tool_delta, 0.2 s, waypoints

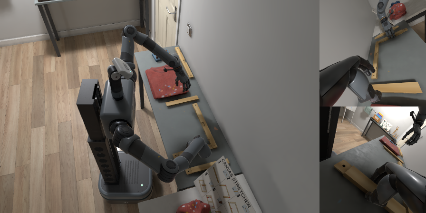R 234 1557 811, -1 100 2, -32 -2 95, 29, tips 17 24 123, 26 70 125, 6 69 125, -14 68 121. L 179 1410 1256, 0 100 0, -70 0 71, 56, tips 17 -11 124, 27 -82 125, 6 -83 125, -16 -83 121. Base. Camera 1575, 1 79 61, 100 -2 0

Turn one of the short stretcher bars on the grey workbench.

R490500502500500500485t503540483i498476491m500488497r500492497 L499500500500500500501t500500500i500500500m500500500r500500500 B500500500
